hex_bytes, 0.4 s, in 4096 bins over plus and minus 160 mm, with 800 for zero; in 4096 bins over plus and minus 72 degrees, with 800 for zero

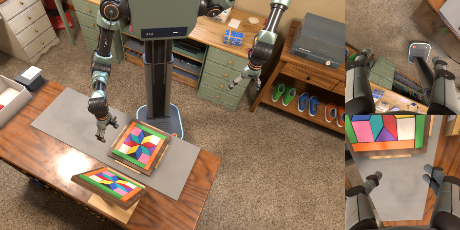R -273 1052 560, 0 100 0, -44 0 -90, 90, tips 0 -54 146, 12 53 147, -12 53 147. L 403 858 723, 0 100 0, -99 0 -16, 126, tips 0 75 145, 12 -74 147, -12 -74 147. Base. Camera 2084, 5 84 54, 100 -6 0

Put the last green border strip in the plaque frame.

5336FA7FF8008008004A38008008008008008008008008007FD80A7FC800800800000800800800800800800800800800800800800
